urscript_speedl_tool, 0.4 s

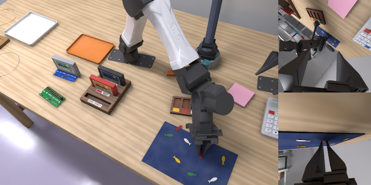R 118 701 272, 0 70 -72, 100 0 0, 12. L 318 570 421, -77 55 -33, 63 52 -57, 75. Camera 717, -8 81 58, 99 10 0

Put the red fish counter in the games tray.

speedl(in_tool([-0.001, 0.001, 0.001, 0.00, 0.00, 0.00]), a=5) # right
rq_move(255) # right
speedl(in_tool([0.000, 0.000, 0.000, 0.00, 0.00, 0.00]), a=5) # left
rq_move(0) # left
